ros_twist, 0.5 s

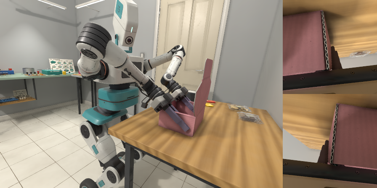R 539 -146 836, 80 -2 -60, 2 100 0, 10. L 542 75 831, 78 -2 -63, 2 100 0, 9. Base. Camera 648 -675 1090, -52 82 -24, 83 55 5

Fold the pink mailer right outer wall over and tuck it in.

right_twist: {linear: {x: 0.001, y: 0.001, z: -0.001}, angular: {x: 0.00, y: 0.00, z: 0.00}}
right_gripper: {position: 0.029}
left_twist: {linear: {x: -0.001, y: 0.000, z: 0.001}, angular: {x: 0.00, y: 0.00, z: 0.00}}
left_gripper: {position: 0.029}
cmd_vel: {linear: {x: 0.000, y: 0.000}, angular: {z: 0.000}}
